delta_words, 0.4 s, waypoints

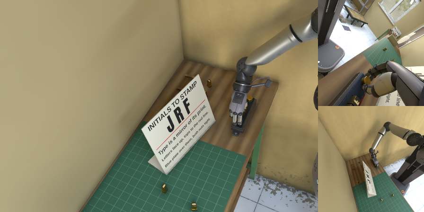R 168 972 769, 0 100 0, -45 0 -90, 16, tips 10 26 104, 21 54 105, 6 54 105, -8 37 46. Base. Camera 1023, -10 74 66, 99 13 0

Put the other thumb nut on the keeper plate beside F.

R right 3 down 1 cw 57 close 14t503514496i498493498m500494498r500500500 B500500500
